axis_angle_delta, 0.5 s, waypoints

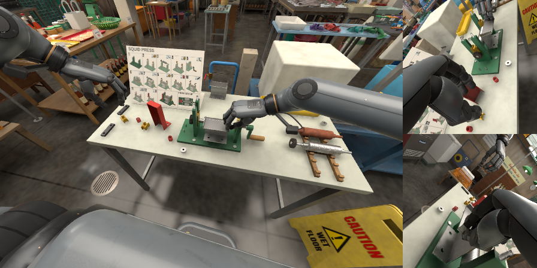R 480 0 949, 10 36 -93, -15 93 34, 0, tips 17 40 123, 24 53 124, 6 52 124, -14 43 56. L 402 390 1040, 0 0 -100, -64 77 0, 32, tips 16 -22 123, 26 -71 125, 6 -71 125, -15 -71 121. Base. Head 14 50. Camera 126 19 1310, 62 16 -77, 25 -97 0

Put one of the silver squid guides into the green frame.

right position: 0.0 0.1 -1.5; rotation: 0.84 -0.44 -0.31 0.6; gripper: 0.0; thumb: 0.6 3.6 -2.1; index: -0.2 -2.3 -1.2; middle: 0.0 -2.1 -1.4; ring: 0.0 0.0 0.0
left position: -0.1 0.0 0.0; gripper: 3.3; thumb: 0.0 0.0 0.0; index: 0.0 -0.1 0.0; middle: 0.0 0.0 0.0; ring: 0.0 0.0 0.0
base: 0.0 0.0 0.0
